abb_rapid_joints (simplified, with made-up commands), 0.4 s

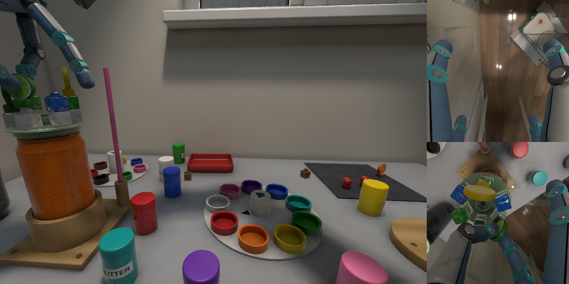R joints 104 34 -72 83 104 -96 -70, 467 -50 240, 1 -1 -100, -79 62 -1, 0, tips 0 -7 122, 76 0 122, 0 6 122, -78 0 121. L joints 96 71 -52 107 -64 113 -25, 389 266 340, 0 0 -100, 0 -100 0, 126, tips 0 73 123, 73 0 123, 0 -73 123, -73 0 123. Torso joints 395. Base. Head -42 16. Camera 147 -62 233, 71 -64 -28, -67 -74 0
T_ROB_R: MoveAbsJ [103.6,33.8,-72.0,83.0,104.0,-96.2,-69.9], v10, fine, tool0;
T_ROB_R: g_MoveTo 0.0;
T_ROB_R: Set_thumb [0.0,-7.2,122.1];
T_ROB_R: Set_index [75.6,0.0,121.8];
T_ROB_R: Set_middle [0.0,6.0,122.0];
T_ROB_R: Set_ring [-78.0,0.0,121.1];
T_ROB_L: MoveAbsJ [96.0,70.9,-51.9,106.8,-64.1,112.8,-24.9], v10, fine, tool0;
T_ROB_L: g_MoveTo 126.1;
T_ROB_L: Set_thumb [0.0,72.7,123.1];
T_ROB_L: Set_index [72.8,0.0,123.1];
T_ROB_L: Set_middle [0.0,-72.8,123.1];
T_ROB_L: Set_ring [-72.8,0.0,123.1];
Set_torso [394.6];
Set_base [0.0,0.0,0.0];
Set_head [-41.9,16.0];

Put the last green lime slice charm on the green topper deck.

T_ROB_R: MoveAbsJ [102.6,33.7,-72.5,83.7,103.1,-95.3,-69.2], v30, fine, tool0;
T_ROB_R: Set_thumb [0.0,12.4,108.1];
T_ROB_R: Set_index [75.6,0.0,121.9];
T_ROB_R: Set_middle [0.0,-21.2,99.3];
T_ROB_R: Set_ring [-77.7,0.0,121.3];
T_ROB_L: MoveAbsJ [96.0,70.8,-51.9,106.7,-64.2,112.8,-24.9], v10, fine, tool0;
Set_base [0.1,0.0,0.0];
